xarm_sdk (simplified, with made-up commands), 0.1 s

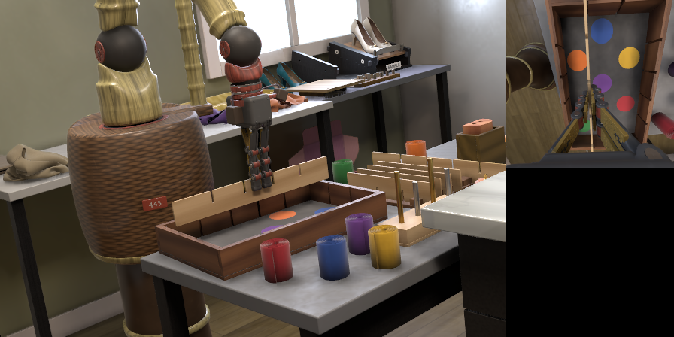R 538 185 111, -1 -1 -100, 95 32 -1, 3. Camera 2051 -202 498, -95 24 -23, 27 95 -14
arm.set_servo_cartesian([538.3, 184.7, 110.5, -179.6, 0.2, 108.5])
arm.set_gripper_position(18)

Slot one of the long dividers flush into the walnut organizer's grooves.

arm.set_servo_cartesian([539.7, 185.4, 106.2, -179.6, 0.2, 108.5])
arm.set_gripper_position(0)
